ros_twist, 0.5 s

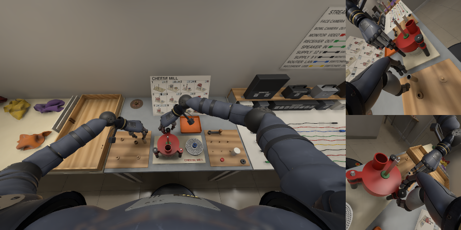R 471 27 986, 0 0 -100, -37 93 0, 32, tips 15 23 124, 24 70 125, 6 70 125, -10 41 64, -22 39 59. L 442 201 963, 0 0 -100, -18 98 0, 29, tips 15 -24 124, 24 -69 125, 7 -69 125, -10 -40 66, -21 -39 60. Base. Head 0 54. Camera 123 0 1626, 58 0 -81, 0 -100 0

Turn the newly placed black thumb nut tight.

right_twist: {linear: {x: 0.001, y: 0.001, z: 0.001}, angular: {x: 0.00, y: 0.00, z: 1.23}}
right_gripper: {position: 0.032}
right_thumb: {thumb_x: 0.000, thumb_y: 0.000, thumb_z: 0.000}
right_index: {index_x: 0.000, index_y: 0.000, index_z: 0.000}
right_middle: {middle_x: 0.000, middle_y: 0.000, middle_z: 0.000}
right_ring: {ring_x: 0.000, ring_y: -0.002, ring_z: 0.002}
right_little: {little_x: 0.002, little_y: 0.000, little_z: 0.002}
left_twist: {linear: {x: 0.000, y: 0.000, z: 0.000}, angular: {x: 0.00, y: 0.00, z: 0.00}}
left_gripper: {position: 0.030}
left_thumb: {thumb_x: 0.000, thumb_y: 0.000, thumb_z: 0.000}
left_index: {index_x: 0.000, index_y: 0.000, index_z: 0.000}
left_middle: {middle_x: 0.000, middle_y: 0.000, middle_z: 0.000}
left_ring: {ring_x: 0.000, ring_y: 0.000, ring_z: 0.000}
left_little: {little_x: 0.000, little_y: 0.000, little_z: 0.000}
cmd_vel: {linear: {x: 0.000, y: 0.000}, angular: {z: 0.000}}
head: {pan: 0.00, tilt: 0.00}
